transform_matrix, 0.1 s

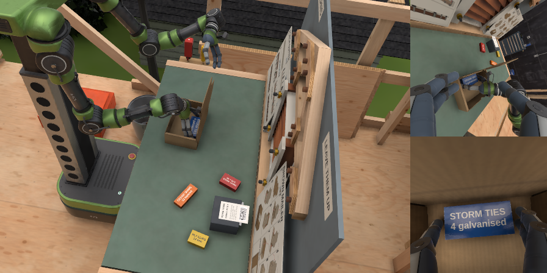R 556 -44 42, 40 -3 -91, -7 -100 0, 126, tips 0 -74 146, 12 72 147, -12 72 146. L 598 142 280, 24 -80 -55, -43 -60 68, 69, tips 0 44 146, 12 -43 146, -12 -42 146. Base. Camera 703 -1162 1472, -5 60 -80, 98 16 6
right matrix: 0.912 -0.072 0.404 0.556 -0.066 -0.997 -0.030 -0.044 0.405 0.001 -0.914 0.042; gripper: 0.126; thumb: 0.000 -0.074 0.146; index: 0.012 0.072 0.147; middle: -0.012 0.072 0.146
left matrix: 0.872 -0.427 0.238 0.598 -0.075 -0.599 -0.797 0.142 0.483 0.677 -0.555 0.280; gripper: 0.069; thumb: 0.000 0.044 0.146; index: 0.012 -0.043 0.146; middle: -0.012 -0.042 0.146
base: 0.000 0.000 0.000

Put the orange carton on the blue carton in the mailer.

right matrix: 0.912 -0.072 0.404 0.556 -0.065 -0.997 -0.030 -0.045 0.405 0.001 -0.914 0.049; middle: -0.012 0.072 0.147
left matrix: 0.872 -0.427 0.238 0.599 -0.076 -0.599 -0.797 0.142 0.483 0.677 -0.555 0.280; gripper: 0.070; index: 0.012 -0.044 0.146; middle: -0.012 -0.042 0.147
